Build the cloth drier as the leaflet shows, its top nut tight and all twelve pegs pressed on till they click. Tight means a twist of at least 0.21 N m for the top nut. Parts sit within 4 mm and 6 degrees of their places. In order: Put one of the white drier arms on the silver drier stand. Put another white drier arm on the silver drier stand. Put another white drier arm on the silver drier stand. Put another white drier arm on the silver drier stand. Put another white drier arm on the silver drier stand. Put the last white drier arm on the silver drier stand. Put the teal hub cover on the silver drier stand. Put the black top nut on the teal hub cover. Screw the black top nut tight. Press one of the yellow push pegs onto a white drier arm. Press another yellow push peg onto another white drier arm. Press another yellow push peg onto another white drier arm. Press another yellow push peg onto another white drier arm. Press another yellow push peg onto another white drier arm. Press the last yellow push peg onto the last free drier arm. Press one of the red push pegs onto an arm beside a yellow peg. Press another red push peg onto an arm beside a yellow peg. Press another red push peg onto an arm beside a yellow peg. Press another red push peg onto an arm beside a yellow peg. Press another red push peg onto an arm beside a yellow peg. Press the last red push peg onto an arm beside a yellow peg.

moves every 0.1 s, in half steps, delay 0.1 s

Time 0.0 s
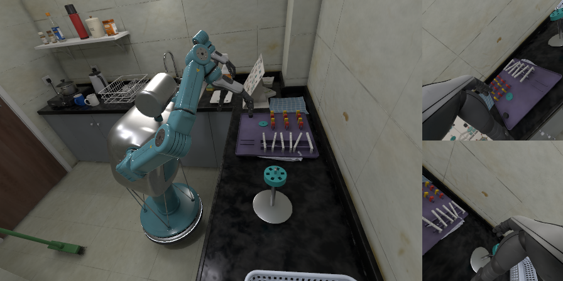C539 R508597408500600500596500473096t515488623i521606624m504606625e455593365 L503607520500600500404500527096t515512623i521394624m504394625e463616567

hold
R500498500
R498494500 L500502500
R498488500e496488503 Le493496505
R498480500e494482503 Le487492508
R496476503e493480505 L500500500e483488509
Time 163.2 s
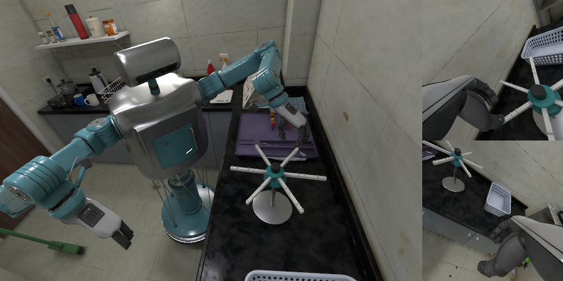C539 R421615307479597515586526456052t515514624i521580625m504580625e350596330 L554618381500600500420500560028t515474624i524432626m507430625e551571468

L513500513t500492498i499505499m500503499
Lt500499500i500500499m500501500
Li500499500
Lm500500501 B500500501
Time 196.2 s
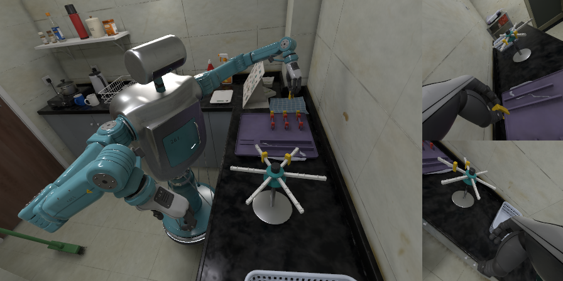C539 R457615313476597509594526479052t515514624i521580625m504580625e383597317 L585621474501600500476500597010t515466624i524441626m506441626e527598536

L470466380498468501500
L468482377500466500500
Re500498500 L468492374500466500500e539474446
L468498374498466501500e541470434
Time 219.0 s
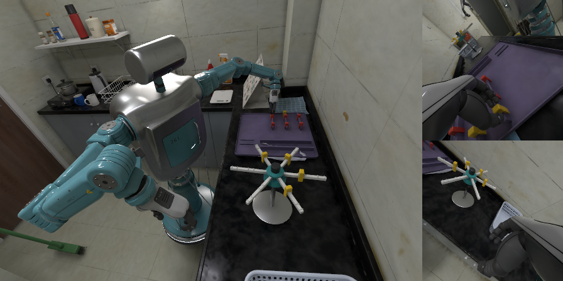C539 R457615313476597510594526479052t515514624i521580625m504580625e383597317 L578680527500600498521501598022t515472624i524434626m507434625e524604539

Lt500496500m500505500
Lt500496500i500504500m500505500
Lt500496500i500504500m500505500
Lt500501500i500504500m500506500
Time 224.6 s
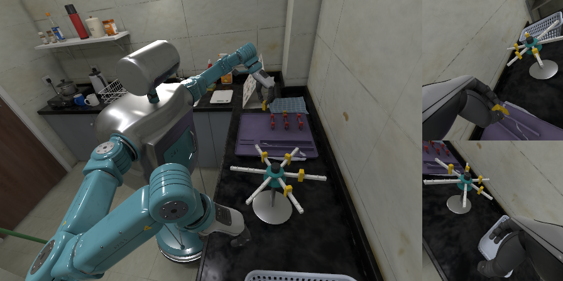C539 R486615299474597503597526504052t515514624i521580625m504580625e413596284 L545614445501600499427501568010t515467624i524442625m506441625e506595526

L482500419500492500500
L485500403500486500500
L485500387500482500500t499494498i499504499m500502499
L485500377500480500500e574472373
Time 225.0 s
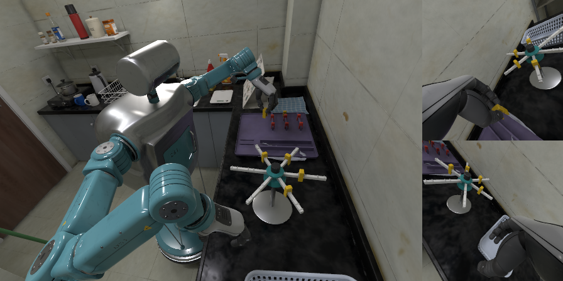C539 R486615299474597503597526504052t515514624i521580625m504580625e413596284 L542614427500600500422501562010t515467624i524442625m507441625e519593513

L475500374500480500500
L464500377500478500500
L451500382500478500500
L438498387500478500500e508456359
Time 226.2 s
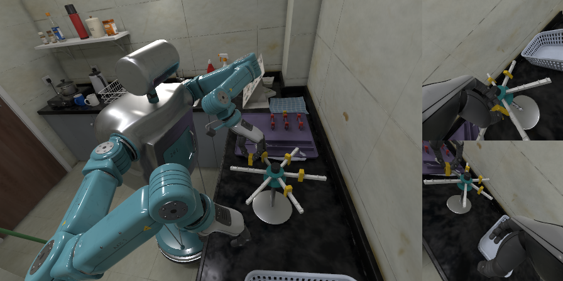C539 R486615299474597503597526504052t515514624i521580625m504580625e413596284 L516622368500600501404500528010t514467624i523442625m507441626e525572441

L499516498t502494499m500504499
hold
hold
hold
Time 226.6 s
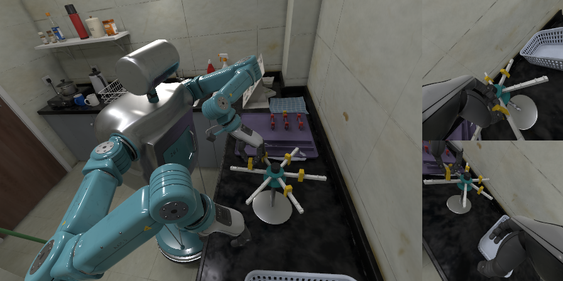C539 R486615299474597503597526504052t515514624i521580625m504580625e413596284 L516624367500600500404500529010t515467625i523442625m507441626e526574439

L503504501496500500500t501491497
L503510501493498499500t501486496i499506498m499505498
L501516502t501484495i499508497m499507497
L500518500t501484495i499509497m499508497
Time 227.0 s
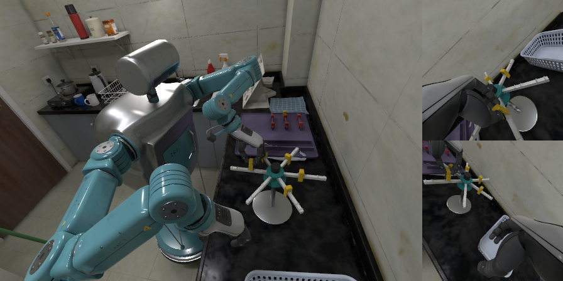C539 R486615299474597503597526504052t515514624i521580625m504580625e413596284 L516626367501600497404501528009t515466624i524442625m507441626e526575440

L500520500
L500522500
L500520500
L500518500
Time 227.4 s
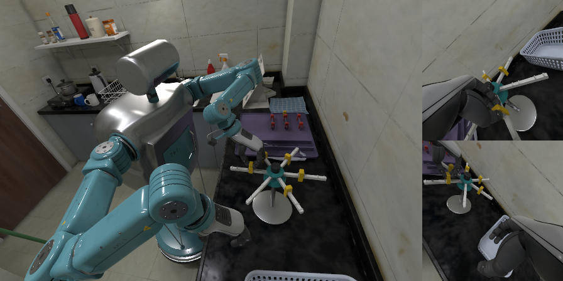C539 R486615299474597503597526504052t515514624i521580625m504580625e413596284 L516630367501600497404501528009t515466624i524443625m506442626e527577440

L500516500
L500516500
L500518500
L500516500
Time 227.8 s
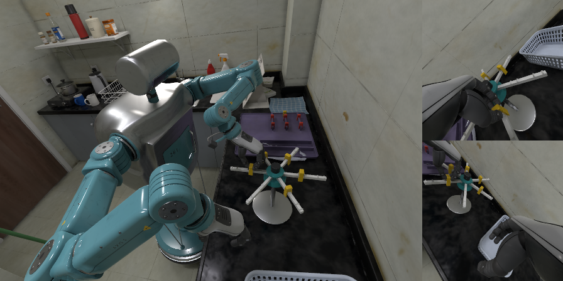C539 R486615299474597503597526504052t515514624i521580625m504580625e413596284 L516633367501600497404502528009t515466624i524443625m506442626e527579440

hold
hold
hold
L500504500t501492498i499504499m500504499
L500500500t500499500i500500501m500501500
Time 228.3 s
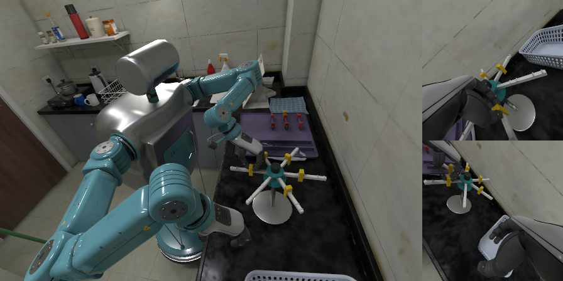C539 R486615299474597503597526504052t515514624i521580625m504580625e413596284 L516633367501600497404502528009t515466624i524443625m506442626e527579440

L500498500t500501500i500499500m500499500
L500496500t500501500i500498500m500498500
L500494500t500502499i500498499m500498499
L500490500t500502499i500497499m500497499
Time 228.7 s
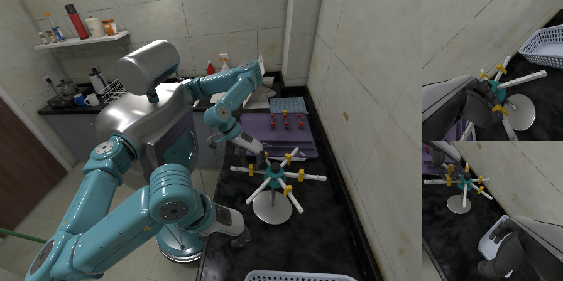C539 R486615299474597503597526504052t515514624i521580625m504580625e413596284 L516632367500600497404501528013t515468625i524441626m507440626e527579440

L500484500t500506500i500494500m500494500
L500478500t500504500m500495500
L500474500t500502500
L502470506e497476510
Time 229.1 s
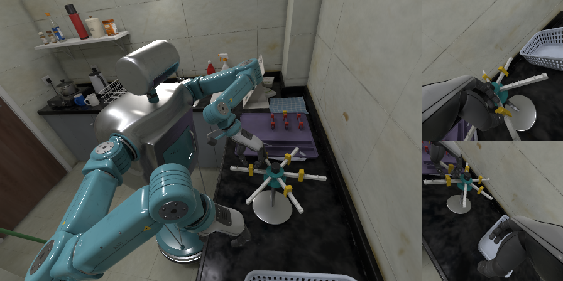C539 R486615299474597503597526504052t515514624i521580625m504580625e413596284 L516628367501600497404501528023t515473624i524435626m507435626e527577440

L513458527500496500500t500499500
L528450553500490500500
L544462584500482500500e512476577
L554486603502476499500e511476597
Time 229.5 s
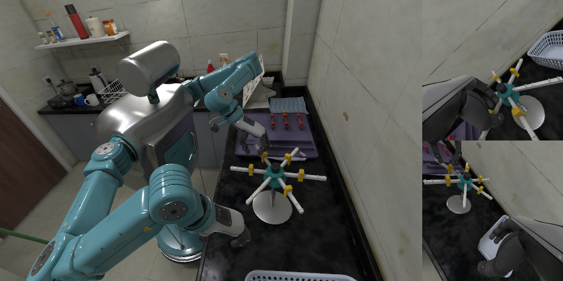C539 R486615299474597503597526504052t515514624i521580625m504580625e414597284 L520619375501600497403502523022t515472624i524435626m507434625e527572446

L561498614502472499500e508486607
L561500615501472502500e505502610
L561500615501472502500e500512608
L562500617502470499500
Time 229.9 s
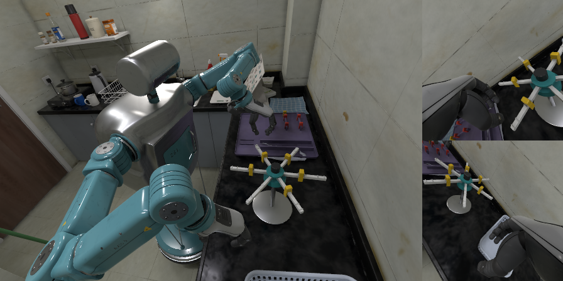C539 R486615299474597503597526504052t515514624i521580625m504580625e413596284 L533618400501600497400501503022t515472624i524435626m507434625e529570469

L561500615502470499500
L561500615503470501500
L559500616503468501500e474524590
L559500616503468501500e469524584
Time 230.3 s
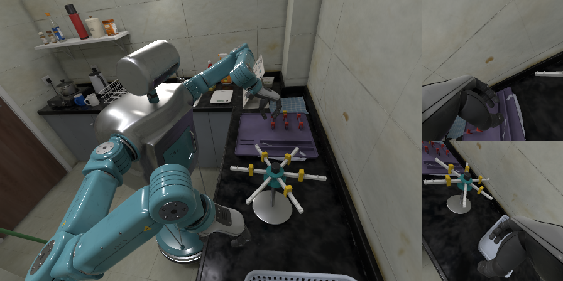C539 R486615299474597503597526504052t515514624i521580625m504580625e413596284 L546618425501600498402501480022t515472624i524435626m507434625e527575492

L561500615502468499500e467526574
L561500615502466499500
L561500615502468499500
L561500615502468499500
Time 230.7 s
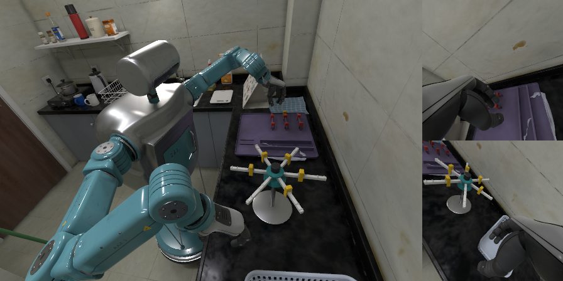C539 R486615299474597503597526504052t515514624i521580625m504580625e413596284 L559618451501600498410500457022t515472624i524435626m507434625e520581509

L561500615502468499500
L561500615502466499500
L561500615502466499500
L561500615502468499500e483510517
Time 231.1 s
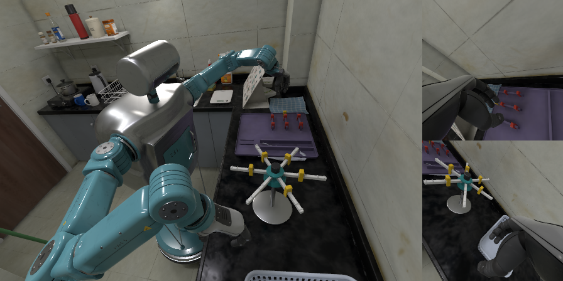C539 R486615299474597503597526504052t515514624i521580625m504580625e413596284 L572618476501600499423500436022t515472624i524435626m507434625e513588518

L563504615502468499500e489504511
L562512613502468499500e497504503
L557538604501470497500e502508499
L552566593501470497500
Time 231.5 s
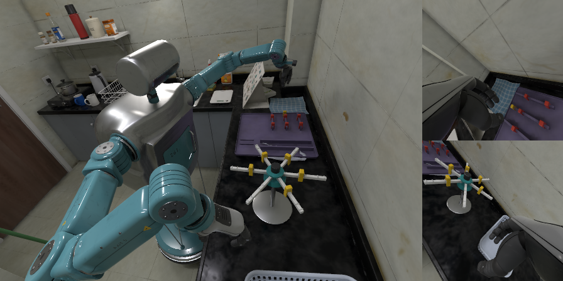C539 R486615299474597503597526504052t515514624i521580625m504580625e413596284 L585621501500600499441499420022t515472624i524435626m507434625e511589521

L545590579502470499500
L536606563502472499500
L529614546501474497500
L522614534501474497500
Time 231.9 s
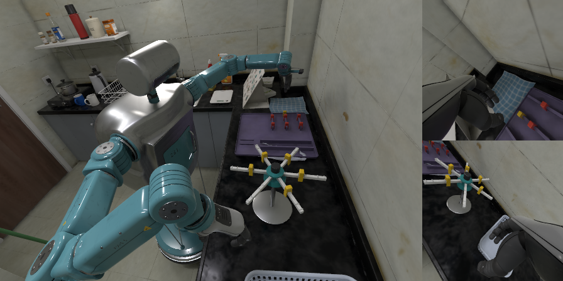C539 R486615299474597503597526504052t515514624i521580625m504580625e413596284 L594644519499600500462500408022t515472624i524435626m507434625e515594518

L516606524501478497500
L512596513499482498500
L507582506499484498500
L505566502500488500500
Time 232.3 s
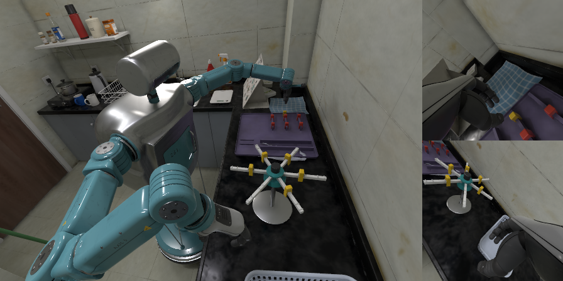C539 R486615299474597503597526504052t515514624i521580625m504580625e413596284 L597665523500600500476500403022t515472624i524435626m507434625e520600512

L503550501500494500500
L502536499
L500520500
hold
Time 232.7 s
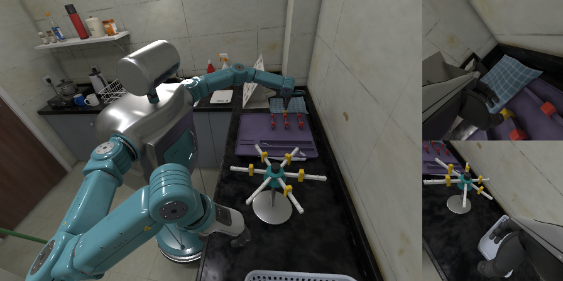C539 R486615299474597503597526504052t515514624i521580625m504580625e413596284 L597673523499600500479500402022t515472624i524435626m507434625e522603509

hold
L500498500500498500500
hold
hold
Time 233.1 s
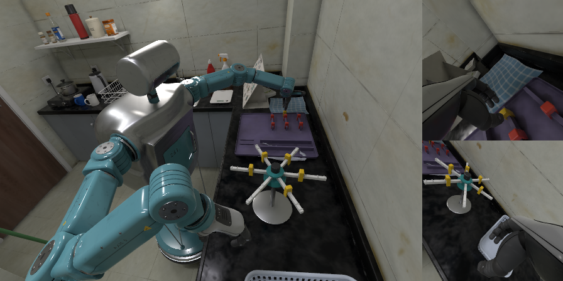C539 R486615299474597503597526504052t515514624i521580625m504580625e413596284 L597673523500600500480500402022t515472624i524435626m507434625e522604509

L501514497499500498500
L501526497497502499500
L500530500
L500528500e505506491
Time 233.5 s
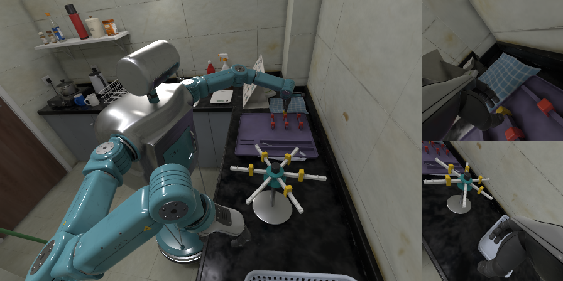C539 R486615299474597503597526504052t515514624i521580625m504580625e413596284 L597677523500600499479499402022t515472624i524435626m507434625e522605508

L499520498e505502491
L500510500
L499506503
hold
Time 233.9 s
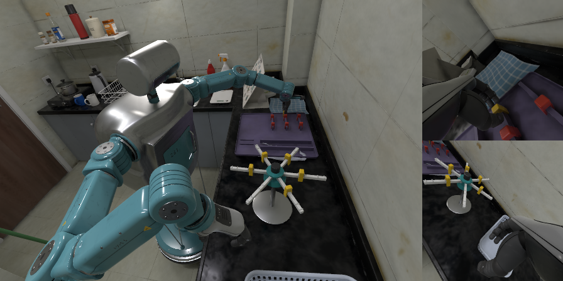C539 R486615299474597503597526504052t515514624i521580625m504580625e413596284 L597680523500600499479499402022t515472624i524435626m507434625e523606507

hold
Lt500498500i500504500m500503500
Lt500496500i500506500m500505500
Lt500496500i500506500m500505500
Lt500496501i500506500m500506500
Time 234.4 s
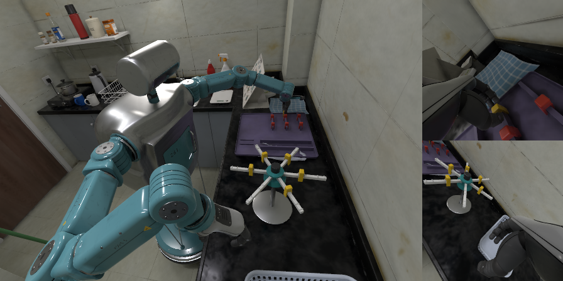C539 R486615299474597503597526504052t515514624i521580625m504580625e413596284 L597681523500600499479499402016t515470624i524439626m507437626e523606507

Lt500496501i500506500m500506500
Lt500498500i499506500m500506500
Lt500496499i499502499m500501499
Lt501492497i499503498m499502498
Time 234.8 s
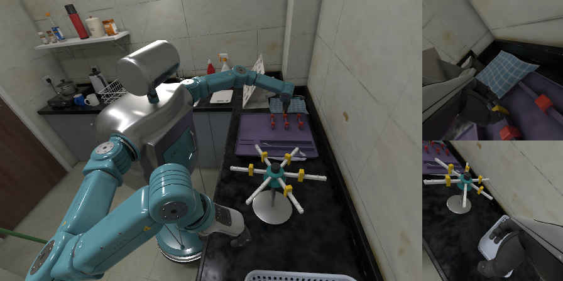C539 R486615299474597503597526504052t515514624i521580625m504580625e413596284 L597680523500600499479499402011t515468625i525443626m507442626e523606507

Lt501491497
Lt501490497i499505498m499505498
Li499506499
hold
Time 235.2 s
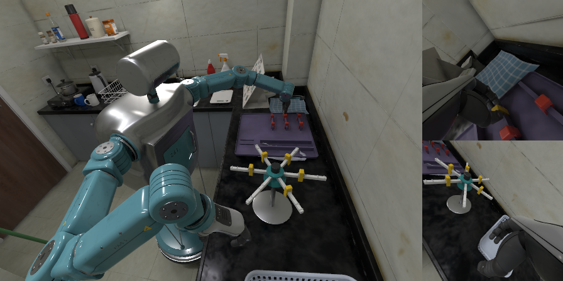C539 R486615299474597503597526504052t515514624i521580625m504580625e413596284 L597681523500600499479499402010t515467624i524442626m506441625e523606507

L500498500
L500490500
L500480500
L500468500
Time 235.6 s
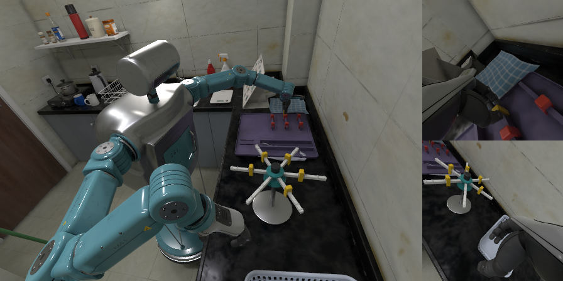C539 R486615299474597503597526504052t515514624i521580625m504580625e413596284 L597680523500600499479499402010t515467624i524443626m506442626e523606507

L500460500
L500474500
L500490500
hold
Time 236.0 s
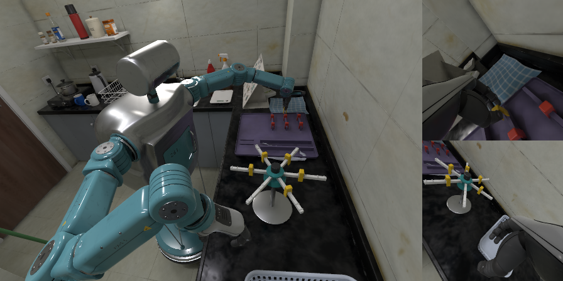C539 R486615299474597503597526504052t515514624i521580625m504580625e413596284 L597673523500600499479499402010t515467624i524443626m506442626e522603509

hold
L499472498500506500500
L499442496500514500500
L498414494500526500500
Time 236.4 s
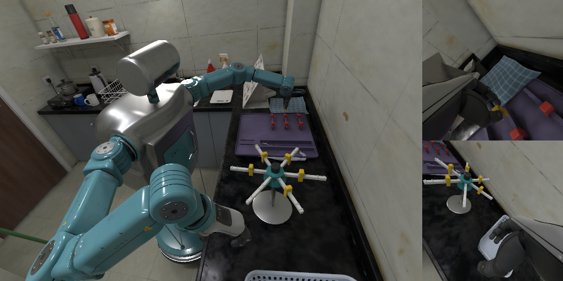C539 R486615299474597503597526504052t515514624i521580625m504580625e413596284 L597669522500600499476499403010t515467624i524443626m506442626e521602510

L496398489500538500500
L491384478500548500500
L485376469500554500500t500492498m500504499
L482376460498558501500
